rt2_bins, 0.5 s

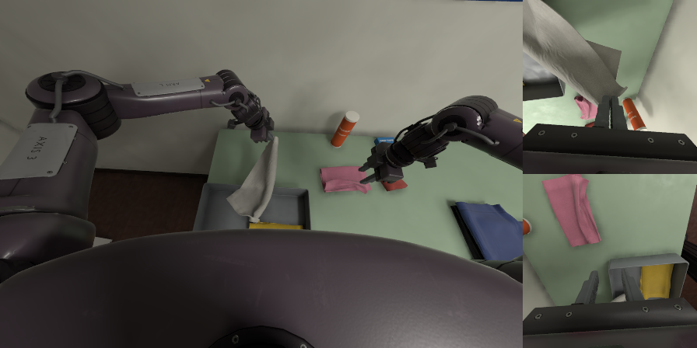R 394 -351 320, 8 14 -99, -99 11 -6, 36. L 573 -35 309, 23 -39 -89, 96 -7 28, 2. Base. Head 0 62. Camera 121 -2 849, 47 0 -88, 0 -100 0

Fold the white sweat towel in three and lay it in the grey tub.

0 128 128 128 128 128 128 171 113 165 128 127 128 133 255 143 103 124 128 128
